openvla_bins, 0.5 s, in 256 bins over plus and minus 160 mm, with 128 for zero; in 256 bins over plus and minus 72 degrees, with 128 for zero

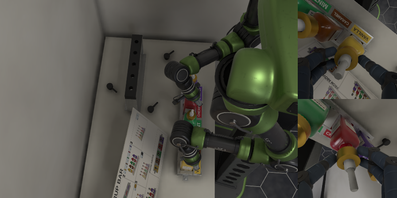R 186 -11 1491, 16 17 97, -63 -74 23, 35, tips 0 -27 145, 12 25 147, -12 25 147. L 164 230 1385, 8 22 97, 45 86 -23, 35, tips 0 27 146, 12 -27 147, -12 -26 147. Base. Camera 1548, -1 -41 -91

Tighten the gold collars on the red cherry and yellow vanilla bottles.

127 128 128 129 154 185 33 128 135 126 128 123 126 128 122 126 127 128 128 129 154 184 32 128 113 123 128 142 124 128 140 125 128 128 128
